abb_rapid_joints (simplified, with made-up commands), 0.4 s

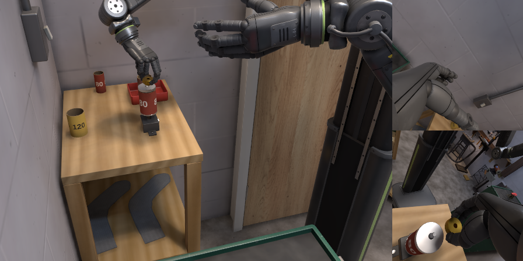R joints 59 67 -80 79 119 -80 -112, 421 -367 1039, 1 1 -100, -41 91 0, 25, tips 12 20 105, 21 58 106, 5 58 105, -9 35 47, -18 35 43. L joints 17 26 -13 135 48 -57 102, 478 56 1325, 17 -98 2, -95 -16 28, 81, tips 13 10 103, 18 -89 104, 3 -89 105, -11 -90 102, -24 -88 86. Torso joints 933. Base. Camera 811 508 1474, -45 -71 -54, -85 53 0
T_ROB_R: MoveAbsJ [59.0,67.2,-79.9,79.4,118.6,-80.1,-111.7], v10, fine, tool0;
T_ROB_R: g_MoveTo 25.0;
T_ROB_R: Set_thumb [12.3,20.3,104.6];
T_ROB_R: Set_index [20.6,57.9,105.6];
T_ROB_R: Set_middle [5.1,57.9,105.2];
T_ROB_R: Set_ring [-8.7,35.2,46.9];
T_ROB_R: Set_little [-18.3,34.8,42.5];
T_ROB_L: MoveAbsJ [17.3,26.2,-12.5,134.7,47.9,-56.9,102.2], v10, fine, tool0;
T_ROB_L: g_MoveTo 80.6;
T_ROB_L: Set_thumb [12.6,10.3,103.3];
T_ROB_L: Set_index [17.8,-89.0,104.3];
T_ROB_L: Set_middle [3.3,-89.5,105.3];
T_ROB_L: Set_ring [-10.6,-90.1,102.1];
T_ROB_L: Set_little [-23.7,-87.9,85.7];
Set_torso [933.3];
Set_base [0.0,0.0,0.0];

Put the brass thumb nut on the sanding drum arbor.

T_ROB_R: MoveAbsJ [83.3,64.9,-114.0,74.5,128.9,-80.6,-128.0], v400, fine, tool0;
T_ROB_R: g_MoveTo 10.6;
T_ROB_R: Set_thumb [13.7,33.5,101.4];
T_ROB_R: Set_index [18.6,50.9,103.6];
T_ROB_R: Set_middle [4.9,51.2,103.2];
T_ROB_R: Set_ring [-8.9,35.3,46.7];
T_ROB_R: Set_little [-18.0,34.8,42.4];
T_ROB_L: MoveAbsJ [17.6,26.1,-12.5,134.8,48.0,-57.3,102.5], v10, fine, tool0;
Set_torso [930.9];
Set_base [-0.1,-0.1,0.0];
